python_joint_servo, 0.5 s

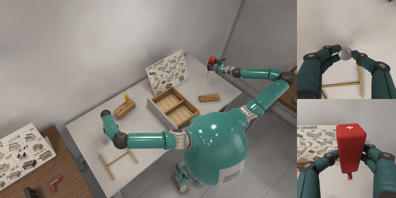R joints 14 121 -8 127 3 -19 -157, 547 -327 336, 92 25 -31, 27 -96 3, 34, tips 0 -21 142, 12 30 148, -12 31 148. L joints 64 97 -71 80 -76 68 -91, 421 588 67, -1 1 -100, 2 -100 -1, 20, tips 0 18 144, 12 -19 146, -12 -20 146. Torso joints 451. Base. Camera -333 560 1403, 56 -21 -80, -38 -93 -2
right.servo_j([0.252, 2.117, -0.132, 2.210, 0.046, -0.340, -2.737])
right.gripper.move(0.034)
right.move_thumb(0.000, -0.021, 0.142)
right.move_index(0.012, 0.030, 0.148)
right.move_middle(-0.012, 0.031, 0.148)
left.servo_j([1.118, 1.687, -1.239, 1.395, -1.325, 1.182, -1.591])
left.gripper.move(0.020)
left.move_thumb(0.000, 0.018, 0.144)
left.move_index(0.012, -0.019, 0.146)
left.move_middle(-0.012, -0.020, 0.146)
torso.move(0.451)
base.move(0.000, 0.000, 0.000)

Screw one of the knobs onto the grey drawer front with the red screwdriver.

right.servo_j([0.363, 2.108, -0.246, 2.223, -0.011, -0.319, -2.617])
right.gripper.move(0.019)
right.move_thumb(0.000, 0.018, 0.115)
right.move_index(0.012, -0.010, 0.131)
right.move_middle(-0.012, -0.009, 0.133)
left.servo_j([1.124, 1.676, -1.233, 1.375, -1.290, 1.209, -1.535])
left.gripper.move(0.006)
left.move_thumb(0.000, -0.015, 0.125)
left.move_index(0.012, 0.010, 0.132)
left.move_middle(-0.012, 0.009, 0.133)
